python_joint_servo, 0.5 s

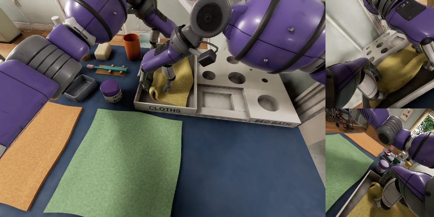R joints 115 26 -79 100 93 -63 -20, 479 65 41, 0 0 -100, -1 100 0, 34, tips 15 22 124, 21 71 125, 4 71 126, -13 71 122. L joints 106 17 -44 57 83 -90 -60, 636 64 42, 0 0 -100, -1 100 0, 34, tips 15 -22 125, 21 -71 125, 4 -71 125, -13 -71 122. Torso joints 265. Base. Head 8 56. Camera 198 10 354, 55 8 -83, 14 -99 0
right.servo_j([2.014, 0.454, -1.384, 1.750, 1.629, -1.091, -0.348])
right.gripper.move(0.034)
right.move_thumb(0.015, 0.022, 0.124)
right.move_index(0.021, 0.071, 0.125)
right.move_middle(0.004, 0.071, 0.126)
right.move_ring(-0.013, 0.071, 0.122)
left.servo_j([1.841, 0.300, -0.775, 0.990, 1.453, -1.573, -1.041])
left.gripper.move(0.034)
left.move_thumb(0.015, -0.022, 0.125)
left.move_index(0.021, -0.071, 0.125)
left.move_middle(0.004, -0.071, 0.125)
left.move_ring(-0.013, -0.071, 0.122)
torso.move(0.265)
base.move(0.000, 0.000, 0.000)
head.move(0.138, 0.978)

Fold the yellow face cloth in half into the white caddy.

right.servo_j([2.015, 0.446, -1.386, 1.750, 1.619, -1.087, -0.329])
right.move_middle(0.004, 0.072, 0.125)
right.move_ring(-0.013, 0.072, 0.122)
left.servo_j([1.850, 0.299, -0.772, 0.967, 1.461, -1.588, -1.059])
head.move(0.138, 0.975)
